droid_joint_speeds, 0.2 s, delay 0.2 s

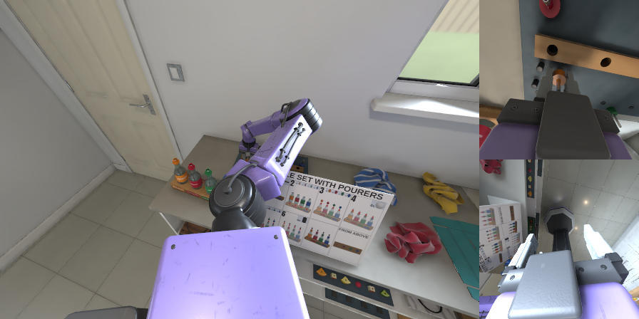R joints 143 19 59 83 103 110 -166, 484 -72 433, 0 0 -100, 0 -100 0, 94. L joints 111 42 -62 89 84 -59 -34, 160 706 47, 0 0 -100, 93 -36 0, 26. Torso joints 826. Base. Head 85 46. Camera 58 82 703, 6 69 -72, 100 -9 0

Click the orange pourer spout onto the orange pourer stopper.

[0.00, 0.00, 0.00, -0.01, 0.00, 0.01, -0.01, 0.00, 0.29, 0.02, -0.55, 0.36, 0.09, -0.27, 0.15, 1.00, -0.002, 0.000, 0.000, 0.00, 0.00, 0.00]
